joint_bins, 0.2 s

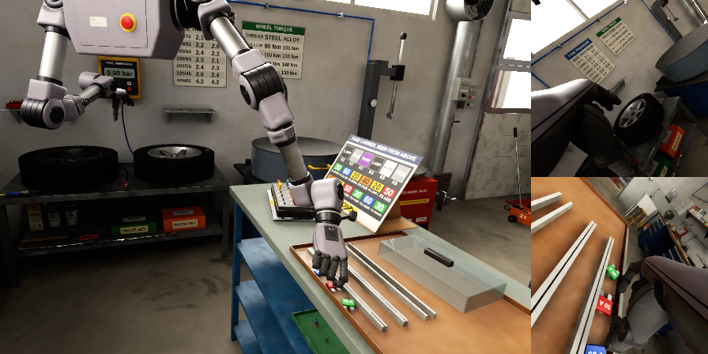R joints -48 38 50 45 -51 134, -260 -643 26, -10 15 -98, -95 -30 5, 22, tips 15 21 108, 23 72 109, 5 44 73, -11 40 65, -27 37 59. L joints -25 5 135 0 -45 -2, 408 288 310, 47 8 -88, -88 10 -46, 96, tips 15 12 123, 26 -105 124, 5 -106 125, -16 -106 122, -40 -102 103. Torso joints 714. Base. Camera -1004 -588 508, 94 14 -29, 17 -98 5

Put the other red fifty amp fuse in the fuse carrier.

131 127 123 128 129 125 69 128 128 128 128 128 128 128 127 129 128 129 129 128 128 128 128 128 128 128 128 128 255 128 128 128 128 128 128 128 128 128 128 128 128 128 128 128 128 128 128 128
